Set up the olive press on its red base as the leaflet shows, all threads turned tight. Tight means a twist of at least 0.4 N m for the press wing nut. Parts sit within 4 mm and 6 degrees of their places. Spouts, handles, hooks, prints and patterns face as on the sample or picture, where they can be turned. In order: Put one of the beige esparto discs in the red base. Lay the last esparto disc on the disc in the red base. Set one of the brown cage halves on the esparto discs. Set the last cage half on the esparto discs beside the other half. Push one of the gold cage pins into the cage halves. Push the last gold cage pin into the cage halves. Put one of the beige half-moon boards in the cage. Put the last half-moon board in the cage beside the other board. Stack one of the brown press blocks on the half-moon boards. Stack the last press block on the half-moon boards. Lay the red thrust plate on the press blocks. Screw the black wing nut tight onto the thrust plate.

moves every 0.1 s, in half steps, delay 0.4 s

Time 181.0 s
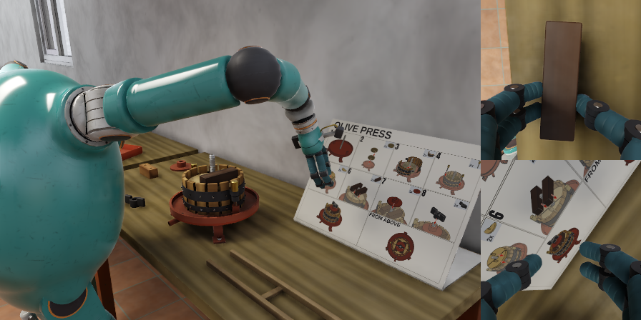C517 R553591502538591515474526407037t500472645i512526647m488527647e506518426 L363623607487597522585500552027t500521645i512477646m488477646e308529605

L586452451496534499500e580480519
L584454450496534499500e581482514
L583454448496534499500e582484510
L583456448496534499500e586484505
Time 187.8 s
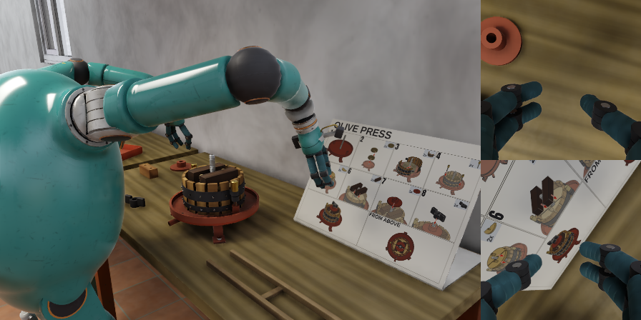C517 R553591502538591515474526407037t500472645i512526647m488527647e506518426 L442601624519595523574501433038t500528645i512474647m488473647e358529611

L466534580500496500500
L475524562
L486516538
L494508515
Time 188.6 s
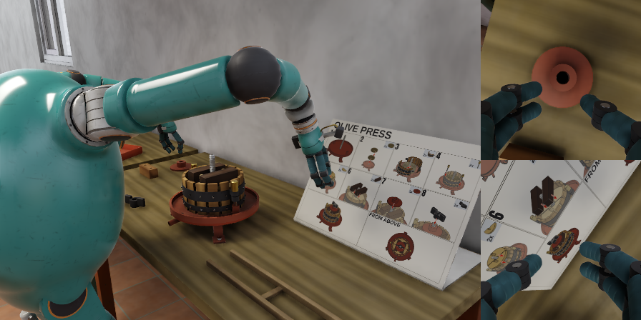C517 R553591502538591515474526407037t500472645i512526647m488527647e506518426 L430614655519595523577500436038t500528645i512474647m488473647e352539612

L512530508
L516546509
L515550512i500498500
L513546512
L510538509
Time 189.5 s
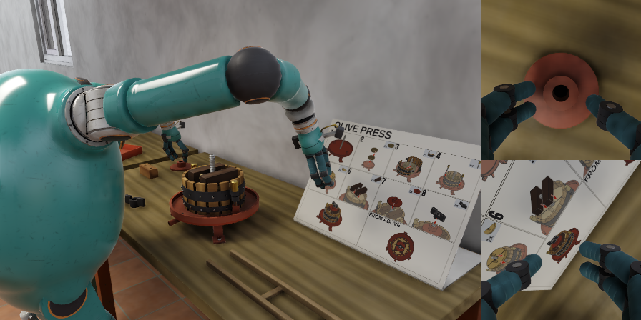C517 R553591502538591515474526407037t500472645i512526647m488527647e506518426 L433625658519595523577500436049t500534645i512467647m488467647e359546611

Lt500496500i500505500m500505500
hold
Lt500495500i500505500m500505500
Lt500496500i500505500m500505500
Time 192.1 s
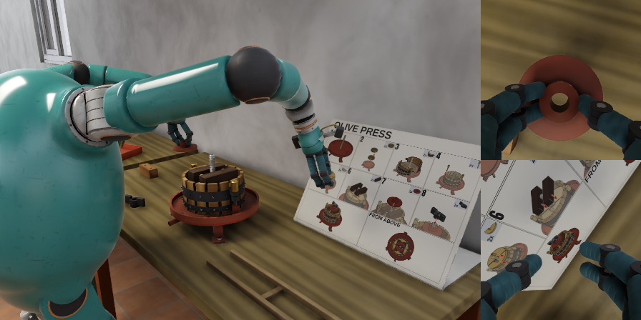C517 R553591502538591515474526407037t500472645i512526647m488527647e506518426 L443599632521595522573500432029t500523644i512478646m488478646e358530611

L534456404500510500500e543474480
L537460402500510500500e547476478
L537464400498510499500e550476474
L535468400498510499500
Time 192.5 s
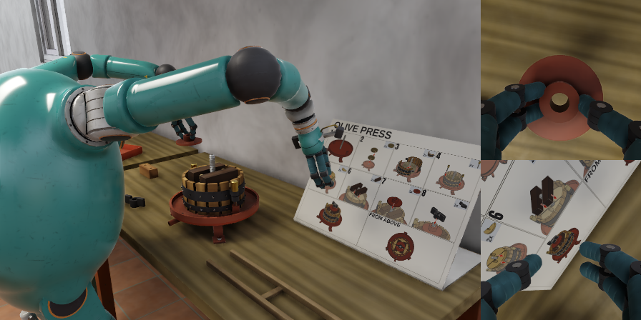C517 R553591502538591515474526407037t500472645i512526647m488527647e506518426 L450588612522595521569500427029t500523644i512478646m488478646e364523609

L536470398500510500500
L538472398500512500500
L538476398500512500500
L535476400498512499500
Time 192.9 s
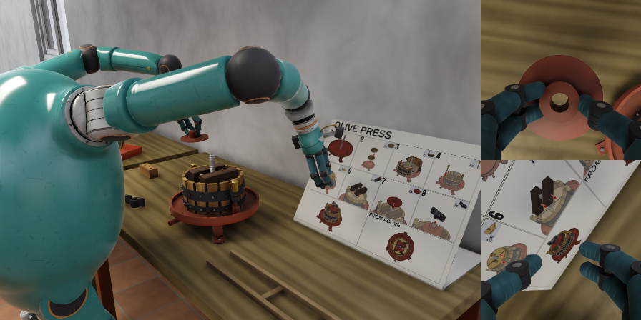C517 R554591502538591515474526407037t500472645i512526647m488527647e506518426 L459580588523595519562500422029t500523644i512478646m488478646e377517602

L534478397498512499500
L535480395500514500500
L533486395501516498500
L530492398501518498500
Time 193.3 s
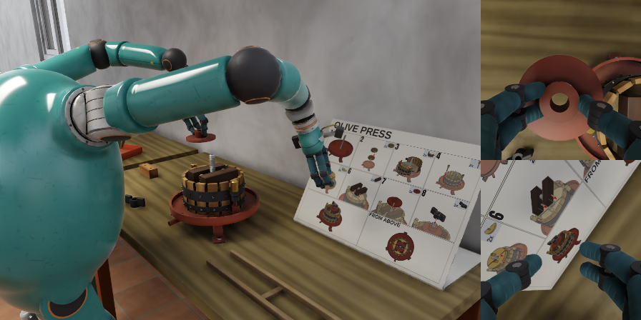C517 R554591502538591515474526407037t500472645i512526647m488527647e506518426 L466575569525595517556500417029t500523644i512478646m488478646e386514596

L520500412501520498500
L510510434501518498500
L502512463501514498500
L500506485
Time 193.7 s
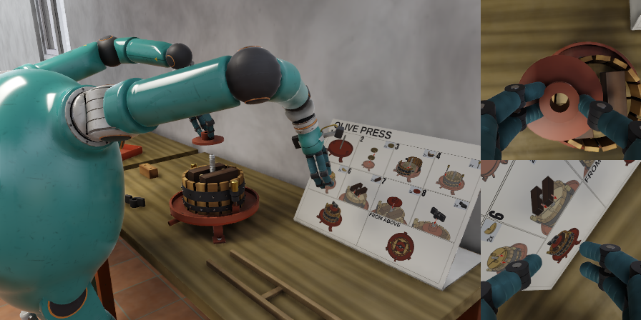C517 R554591502538591515474526407037t500472645i512526647m488527647e506518426 L473572547526595514548500412029t500523644i512478646m488478646e399512584

hold
hold
hold
L498502499499500504500
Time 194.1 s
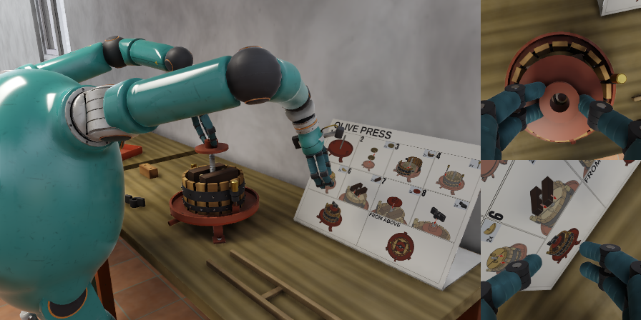C517 R554591502538591515474526407037t500472645i512526647m488527647e506518426 L476574532529595511535500406029t500523644i512478646m488478646e405513577

L498508499498500506500
L498514499
L498516499
L500524500502500501500
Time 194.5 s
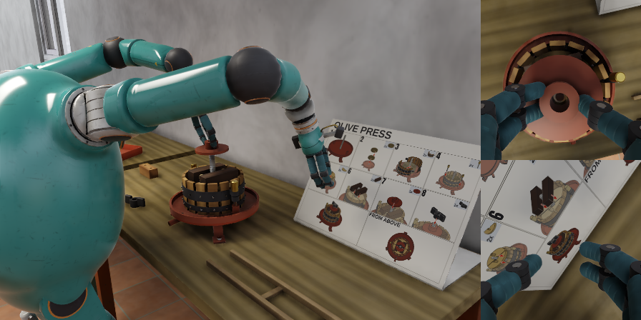C517 R554591502538591515474526407037t500472645i512526647m488527647e506518426 L476574532529595511535500406029t500523644i512478646m488478646e405513577

L500530500
L500534500
L498534499
L498530499
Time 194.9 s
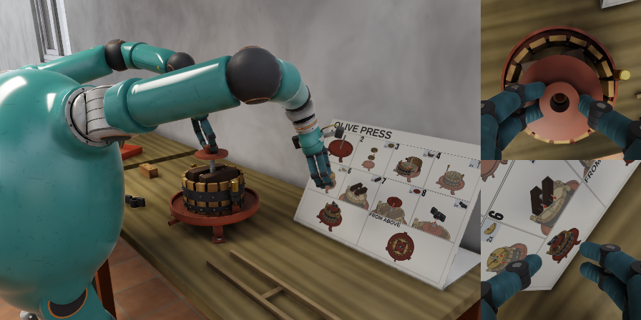C517 R554591502538591515474526407037t500472645i512526647m488527647e506518426 L476579532526596511535501406029t500523644i512478646m488478646e406516576

L498522499
L500510500
hold
hold
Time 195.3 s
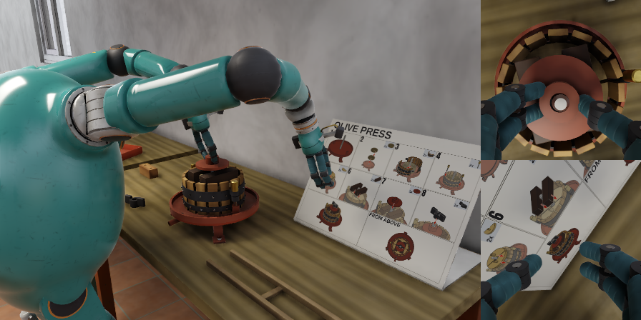C517 R554591502538591515474526407037t500472645i512526647m488527647e506518426 L476586532526596511535501406029t500523644i512478646m488478646e407519576

L500500500t500477490i500520493m500519493
Lt500492497i500507498m500507498
Lt500501500i500499500m500499500
L498500499t500502500i500498500m500498500
Lt500502500i500497500m500497500
Lt500503500i500497500m500496500
Li500497500
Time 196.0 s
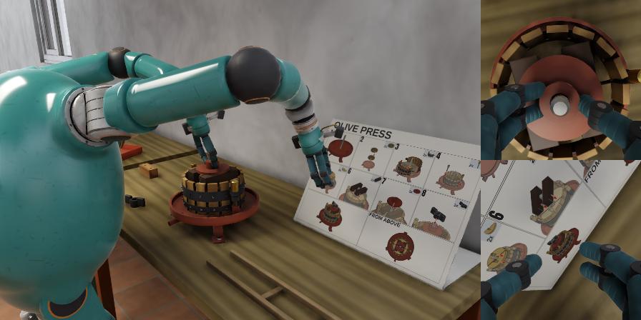C517 R553591502538591515474526407037t500472645i512526647m488527647e506518426 L476589532527596511535501406030t500525644i512477646m488477646e408521577

Li500497500m500497500
L500496500t500502500i500497500
L495476497t500502501m500498500
L487454494
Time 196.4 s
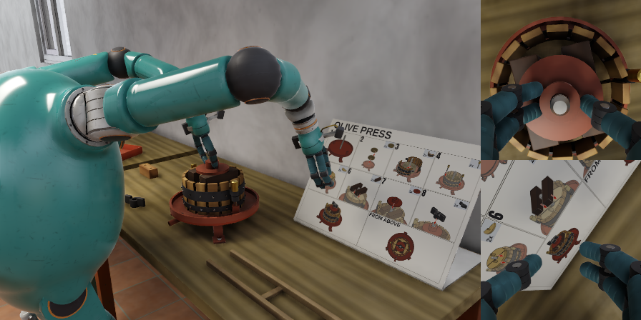C517 R553591502538591515474526407037t500472645i512526647m488527647e506518426 L476589531527596511535501406036t500527644i512474646m488474646e408521577

L476436496499504502500
L465434499500512506500
L447444513504522509500e467460524
L429466524503530513500e456472540
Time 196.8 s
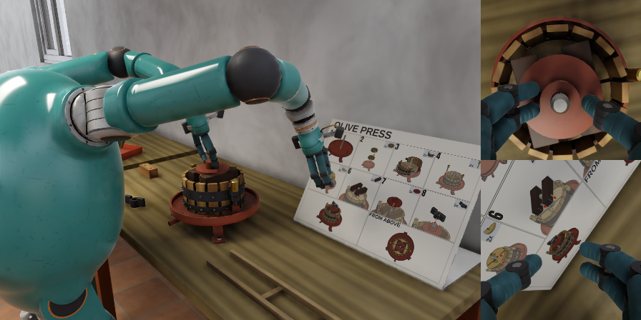C517 R554591502538591515474526407037t500472645i512526647m488527647e506518426 L476587531526596511535501406042t500530645i512471646m488471646e407520577

L421500532501528513500
L419534540501524511500t500501500
L421556545503524511500
L426564542501522511500
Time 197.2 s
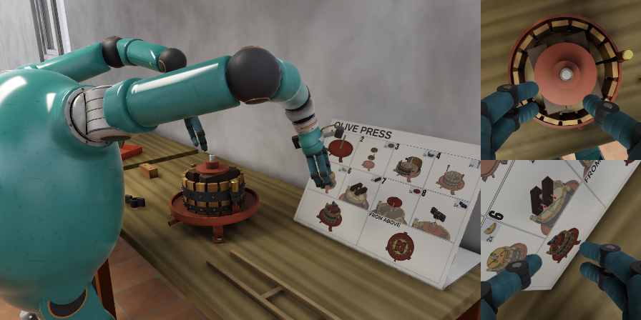C517 R554591502538591515474526407037t500472645i512526647m488527647e506518426 L468574532524597510527504404043t500531645i512470646m488470646e402511580

L427566540501522511500
L426566542501526511500
L424564542499528510500
L424564542499528510500
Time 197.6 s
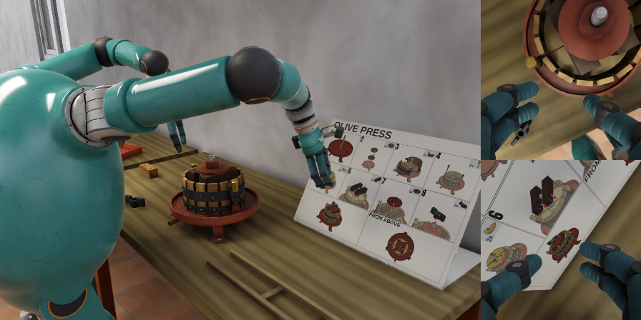C517 R553591502538591515474526407037t500472645i512526647m488527647e506518426 L451579540518598507507506400044t500531645i512470646m488470646e391513592

L424564542499530512500
L425564540499532512500e438528529
L425562540499532512500e435524526
L427558538499530510500e436526522
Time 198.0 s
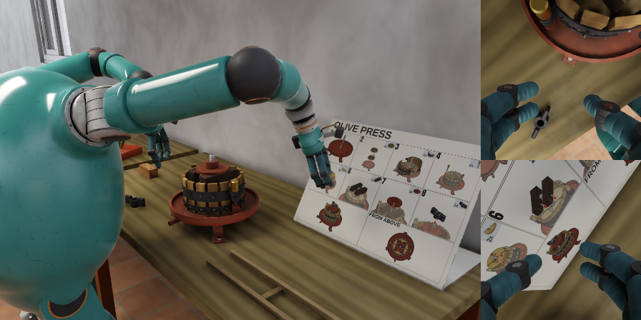C517 R553591502538591515474526407037t500472645i512526647m488527647e506518426 L434593549512599505487506401044t500531645i512470646m488470646e379522602

L442548530498524508500e448522515
L459536522498518508500
L478518513499510504500
hold
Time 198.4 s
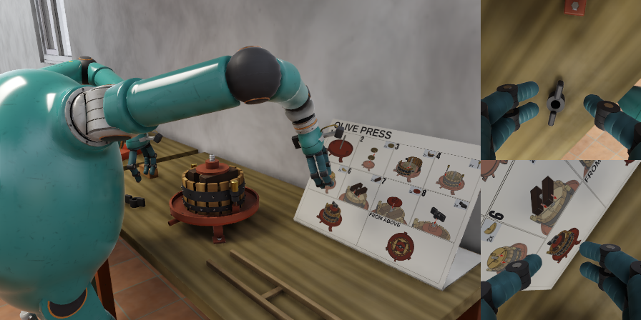C517 R553591502538591515474526407037t500472645i512526647m488527647e506518426 L418607558504600502464503407044t500531645i512470646m488470646e365529609

hold
hold
hold
L502522501500502500500
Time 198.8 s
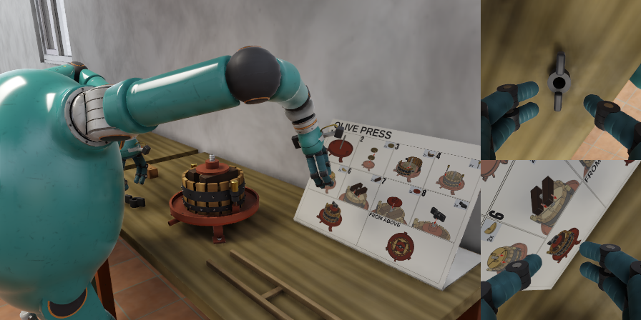C517 R553591502538591515474526407037t500472645i512526647m488527647e506518426 L408614562500600500451500413044t500531645i512470646m488470646e357532611

L502546501
L499556502
L499552502
L500544500500502500500
L500536500
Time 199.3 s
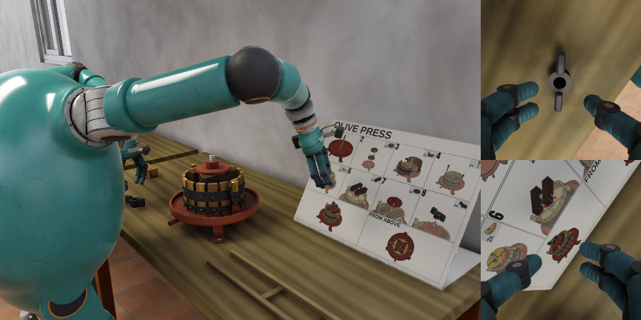C517 R553591502538591515474526407037t500472645i512526647m488527647e506518426 L408616563500600500451500413044t500531645i512470646m488470646e357533611

L499522502
hold
hold
hold
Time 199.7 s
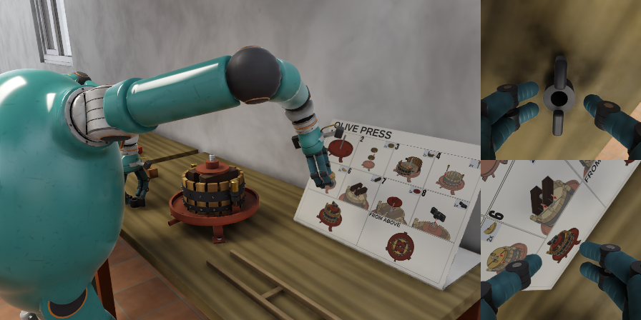C517 R553591502538591515474526407037t500472645i512526647m488527647e506518426 L408627562500600500450500413044t500531645i512470646m488470646e358541611

Lt500495500i500505500m500504500
hold
hold
Lt500496500i500504500m500504500
Lt500496500i500504500
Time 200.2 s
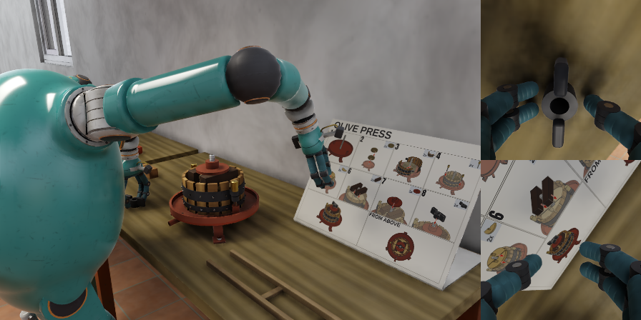C517 R553591502538591515474526407037t500472645i512526647m488527647e506518426 L408630563500600500450500413044t500531645i512470646m488470646e358543611

Lt500496500i500504500m500504500
Lt500496500i500504500m500504500
Lt500501500i500501500
Lt500501500i500499500m500504501
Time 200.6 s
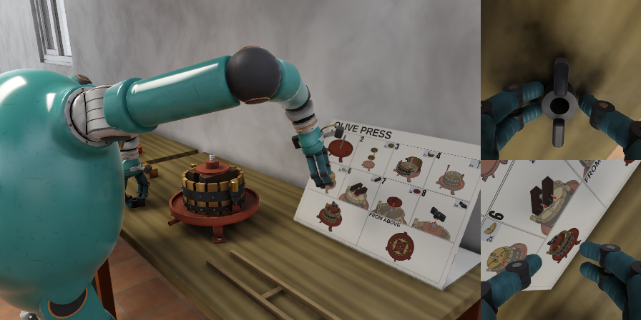C517 R553591502538591515474526407037t500472645i512526647m488527647e506518426 L408630563500600500450500413033t500525645i512476646m488475646e358543611

Lt500494498i500505499m500503499
Lt500479493i500515496m500512496
Lt500474489i500519493m500516493
L502486499500498500500m500516494
L504462499t500477490i500520493m500517494
L514442495500490500500t500476489i500521492m500518493
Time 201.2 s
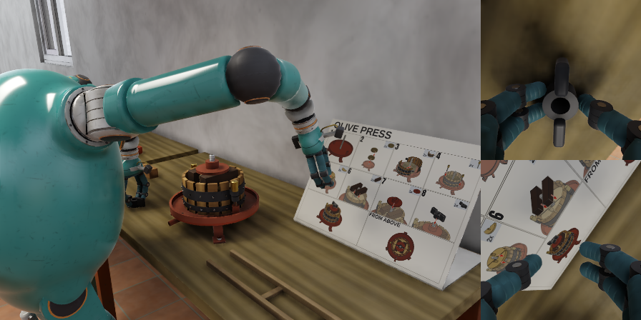C517 R553591502538591515474526407037t500472645i512526647m488527647e506518426 L408630563500600500450500413027t500523645i512479646m488480646e358543611

L527430491500478500500e522456496
L543428487500470500500t500473487i500524490m500520492e536456491
L552432485500466500500t500470485i500526489m500522491e541462486
L555436482500464500500t500469484i500527488m500523490e543468485
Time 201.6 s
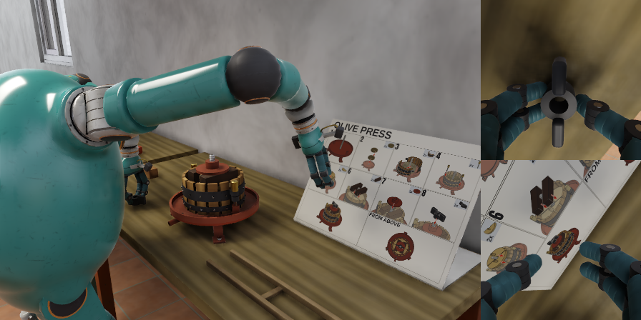C517 R553591502538591515474526407037t500472645i512526647m488527647e506518426 L409626563500600500451500413024t500520645i512479646m488480646e358541611

L555438482500464500500e544470483
L555442480500464500500e547470480
L560440479501464498500e548468476
L560442477500464500500e549470474
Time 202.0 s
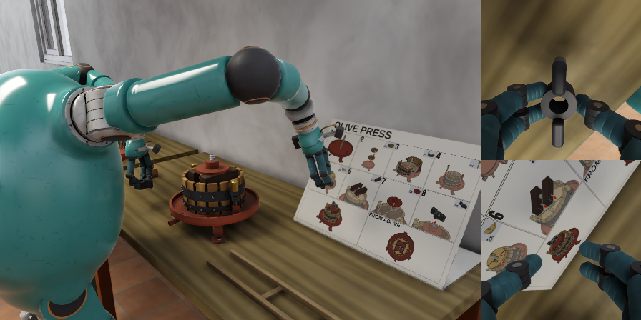C517 R554591502538591515474526407037t500472645i512526647m488527647e506518426 L417612560500600500469500405023t500520645i512479646m488481646e364532610

L563444476498464499500e550470470
L563446474500464500500
L564446472501462498500
L566448470501462498500
